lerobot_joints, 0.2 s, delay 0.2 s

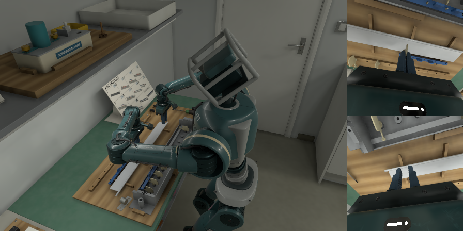R joints 76 58 -85 110 -99 87 -128, 426 -261 924, -1 -1 -100, 1 100 -1, 19. L joints 88 13 -96 85 88 -83 72, 467 2 936, 1 0 -100, 1 100 0, 2. Torso joints 420. Base. Camera -109 844 1828, 32 -75 -58, -93 -37 -3
{"right_j1.pos": 76.1, "right_j2.pos": 58.0, "right_j3.pos": -84.7, "right_j4.pos": 109.7, "right_j5.pos": -99.1, "right_j6.pos": 87.1, "right_j7.pos": -128.0, "right_grip.pos": 17, "left_j1.pos": 87.6, "left_j2.pos": 13.1, "left_j3.pos": -96.1, "left_j4.pos": 85.3, "left_j5.pos": 87.7, "left_j6.pos": -83.1, "left_j7.pos": 72.1, "left_grip.pos": 2, "t1.pos": 420.4, "forward.pos": 0.0, "left.pos": 0.0, "turn_left.pos": 0.0}

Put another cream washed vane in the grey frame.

{"right_j1.pos": 78.2, "right_j2.pos": 42.4, "right_j3.pos": -84.4, "right_j4.pos": 87.0, "right_j5.pos": -98.5, "right_j6.pos": 87.4, "right_j7.pos": -135.2, "right_grip.pos": 17, "left_j1.pos": 87.2, "left_j2.pos": 2.6, "left_j3.pos": -96.4, "left_j4.pos": 92.6, "left_j5.pos": 86.8, "left_j6.pos": -83.6, "left_j7.pos": 90.0, "left_grip.pos": 0, "t1.pos": 420.6, "forward.pos": -0.1, "left.pos": 0.0, "turn_left.pos": 0.0}
